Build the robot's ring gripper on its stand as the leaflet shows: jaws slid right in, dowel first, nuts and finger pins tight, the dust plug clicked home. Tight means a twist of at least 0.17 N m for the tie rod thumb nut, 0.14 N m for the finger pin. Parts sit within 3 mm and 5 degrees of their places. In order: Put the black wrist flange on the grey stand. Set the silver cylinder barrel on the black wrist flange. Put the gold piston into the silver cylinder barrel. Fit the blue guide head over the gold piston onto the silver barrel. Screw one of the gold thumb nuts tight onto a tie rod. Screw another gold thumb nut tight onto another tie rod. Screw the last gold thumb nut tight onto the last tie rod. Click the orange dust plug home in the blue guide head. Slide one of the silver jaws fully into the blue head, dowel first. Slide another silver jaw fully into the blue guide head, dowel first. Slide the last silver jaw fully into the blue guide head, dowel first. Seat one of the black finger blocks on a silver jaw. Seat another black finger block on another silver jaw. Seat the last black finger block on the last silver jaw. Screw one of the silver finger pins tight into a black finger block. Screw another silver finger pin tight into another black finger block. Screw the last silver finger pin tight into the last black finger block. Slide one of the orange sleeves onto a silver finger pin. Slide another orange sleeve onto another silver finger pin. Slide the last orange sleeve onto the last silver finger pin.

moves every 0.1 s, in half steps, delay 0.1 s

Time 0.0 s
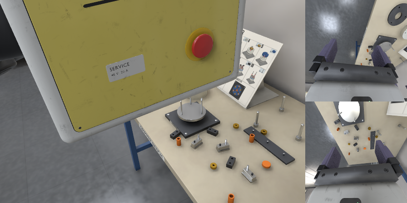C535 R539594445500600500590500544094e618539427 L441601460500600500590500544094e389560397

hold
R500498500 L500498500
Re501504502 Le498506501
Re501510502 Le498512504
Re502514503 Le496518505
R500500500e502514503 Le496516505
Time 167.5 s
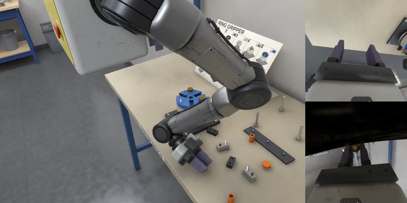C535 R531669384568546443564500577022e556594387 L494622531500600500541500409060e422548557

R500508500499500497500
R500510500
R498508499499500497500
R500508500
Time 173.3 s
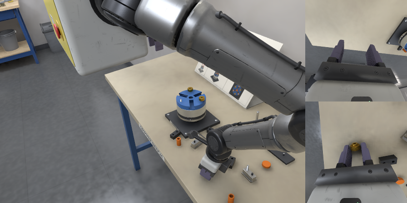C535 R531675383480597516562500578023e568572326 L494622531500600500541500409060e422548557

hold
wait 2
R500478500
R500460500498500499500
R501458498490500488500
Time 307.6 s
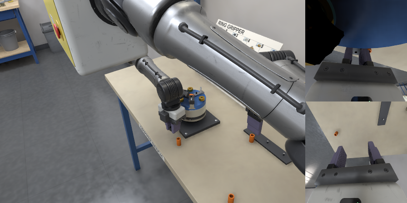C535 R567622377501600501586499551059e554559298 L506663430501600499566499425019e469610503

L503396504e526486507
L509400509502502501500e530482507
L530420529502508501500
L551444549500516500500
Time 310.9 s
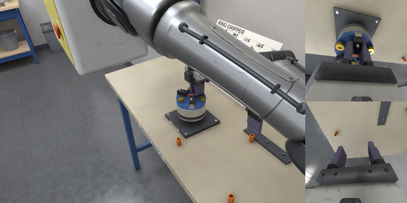C535 R567622377501600501586499551059e554559298 L533644458500600499545499411019e481593521

hold
L500500500500500500510
hold
hold
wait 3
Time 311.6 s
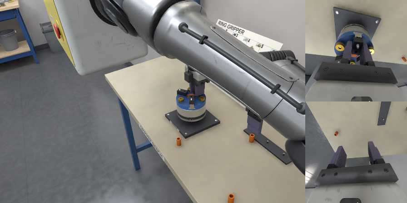C535 R567622377501600501586499551059e554559298 L533644458500600499545499411028e481593521

hold
hold
L500484500
L500466500
L500450500
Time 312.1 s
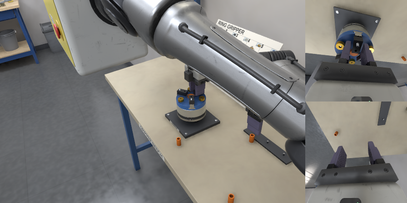C535 R567622377501600501586499551059e554559298 L533642457500600499545499411029e481593521

L500444500e516480513
L500452500
L501466503
L500484500
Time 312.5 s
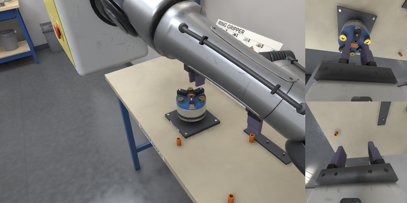C535 R567622377501600501586499551059e554559298 L533631458500600499545499411029e484589523

hold
hold
L500500500
B500500501
B500498507
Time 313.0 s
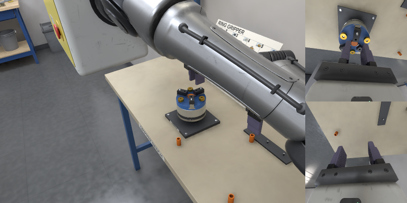C535 R567622377501600501586499551059e554559298 L533630458500600499545499411029e484589524

B500494518
B500489533
B499484546
B498481558
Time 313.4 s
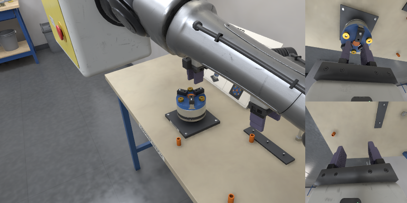C535 R570622382501600501583499556059e560559301 L531630460500600499551499414029e480589523

B498478567
B497476573
B494474577
B493474578
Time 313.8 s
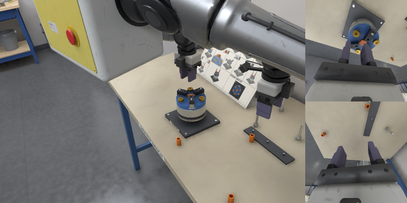C535 R578622396501600501570499571059e583559314 L524630464500600499567499426029e462589517

B492475577
B491477574
B490480568
B491483559
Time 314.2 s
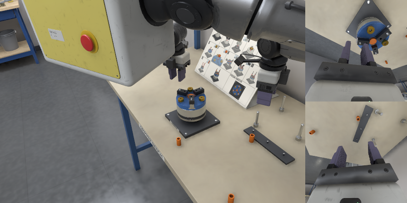C535 R580622411500600501553499585059e604559332 L513630466500600499581499442029e442589504

B492486547
B494490534
B496495521
hold
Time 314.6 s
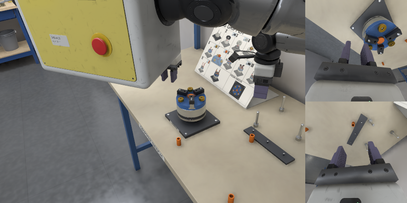C535 R580622419500600501542499591059e614559346 L506630465501600499588499453029e429589492

hold
hold
hold
hold
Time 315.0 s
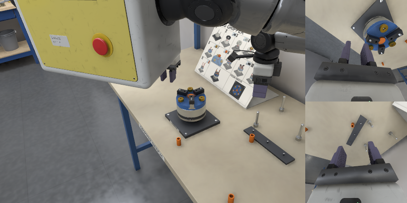C535 R579622420500600501541499591059e615559348 L505630466501600499588499453029e427589491

hold
R505514509500494500470 L484498508500500500530
R511532521500488500500 L464494518
R516556537500478500500 L438490532
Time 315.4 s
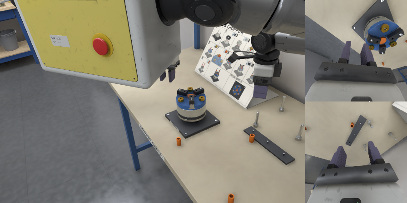C535 R580624421500600501539499592059e614559348 L503630466501600499588499453029e426589492

R524572546500472500500 L422488540
R526580550500468500500 L408488545
R526578550500468500500 L403486547
R524570542499472498500 L403486547501500502500e395452506
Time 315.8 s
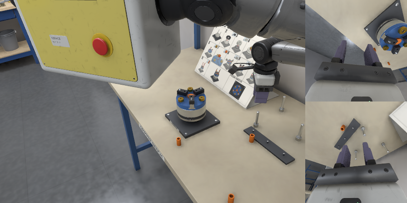C535 R585639430500600500519500598031e612568355 L487627475501600499588499453054e410584494

R519560533499478498500 L405486547
R512548519 L405486547
R505534509 L408486545
R501518502 L419488539
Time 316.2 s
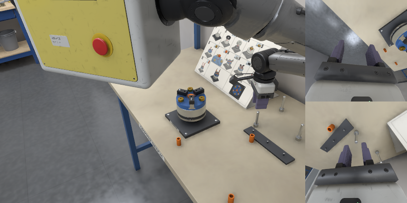C535 R588650436500600499507501600029e609575362 L467624485500600499588500453059e388574494

R500506500 L434490534
L452492525
L468494516
L484498508
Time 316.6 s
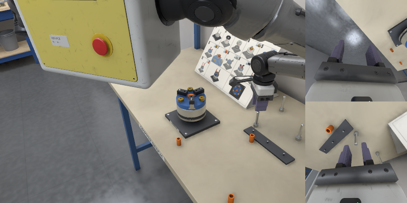C535 R588652436500600500507500600029e609576363 L454622491500600499588500453059e374565490

hold
L500500500503500501500
L500500500
L500500500500500500500
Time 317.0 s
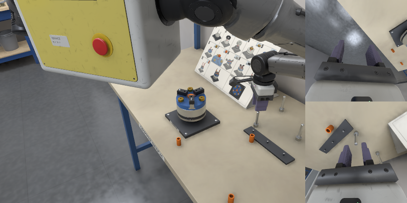C535 R588652436500600500507500600029e609576363 L453622492500600500588500453059e372564490

hold
hold
R500514500
R503530501503498501500
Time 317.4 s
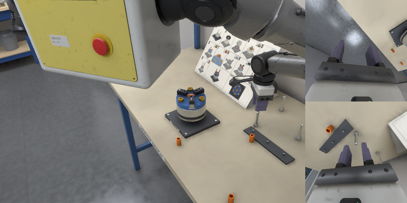C535 R588652436500600500507500600029e609576363 L453622492500600500588500453059e372564490

R500540500
R499542498500500500500
R500542500
R500542500
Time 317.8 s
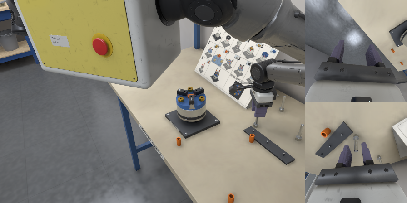C535 R588660436500600500507500600029e607579364 L453622492500600500588500453059e372564490

R502542499
R500542500
R500536500
R500526500
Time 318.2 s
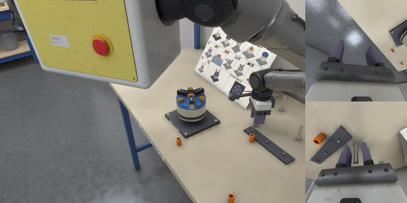C535 R588669436500600500507500600029e604583366 L453622492500600500588500453059e372564490

R500514500
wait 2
R502500499500500500470
hold
R500500500
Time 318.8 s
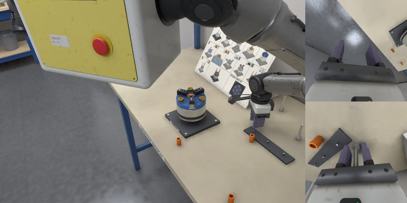C535 R588672436500600500507500600029e603585366 L453622492500600500588500453059e372564490

hold
hold
hold
hold
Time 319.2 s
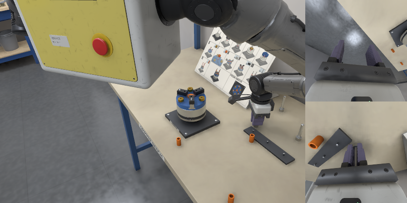C535 R588672436500600500507500600010e603585366 L453622492500600500588500453059e372564490

hold
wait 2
R500482500
R496462502500498500500
R479448511500486500500 L500500500
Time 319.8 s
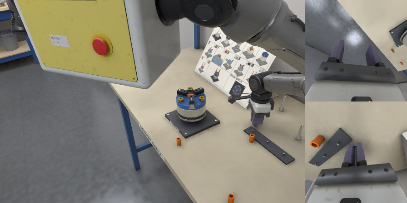C535 R588670436500600500506500600009e603584366 L453622492500600500588500453059e372564490

R457442522500474500500
R435440531500462500500
R424438536500456500500
R421438538498452501500
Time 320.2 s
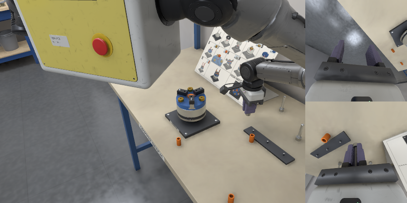C535 R578657441500600501486499599009e605582368 L453622492500600500588500453059e372564490

R421436538498452501500
R420436537501452502500
R420436537501452502500
R420438537500452500500
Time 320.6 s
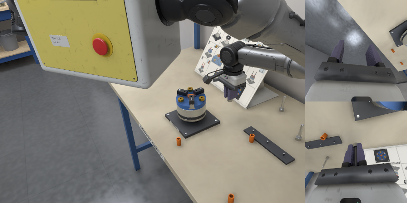C535 R562644448500600501453499588009e604582378 L453622492500600500588500453059e372564490

R421438538500454500500
R424440536498456501500
R430446534498458501500
R442466527500464500500
